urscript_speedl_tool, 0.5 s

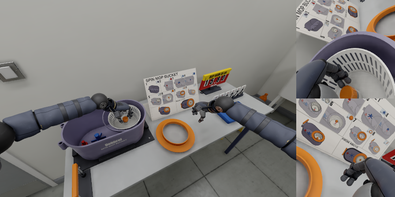R 294 548 478, 0 100 0, -16 0 99, 43, tips 15 17 124, 24 76 126, 6 75 125, -10 40 65, -21 39 59. L -133 549 463, 0 100 0, -68 0 -73, 38, tips 15 -20 125, 24 -74 126, 6 -73 125, -10 -40 64, -21 -40 57. Base. Camera 673, 0 65 76, 100 0 0

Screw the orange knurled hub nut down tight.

speedl(in_tool([0.000, 0.000, 0.000, 0.00, 0.00, 0.00]), a=5) # right
rq_move(140) # right
set_thumb([0.000, 0.000, 0.000]) # right
set_index([0.000, 0.000, 0.000]) # right
set_middle([0.000, 0.000, 0.000]) # right
set_ring([0.000, 0.000, 0.000]) # right
set_little([0.000, 0.000, 0.000]) # right
speedl(in_tool([-0.001, 0.000, 0.000, 0.00, 0.01, -1.54]), a=5) # left
rq_move(154) # left
set_thumb([0.000, 0.000, 0.000]) # left
set_index([-0.002, 0.002, 0.000]) # left
set_middle([0.000, 0.000, 0.000]) # left
set_ring([0.000, 0.000, 0.002]) # left
set_little([0.000, -0.001, 0.002]) # left
set_base([0.000, 0.000, 0.000])
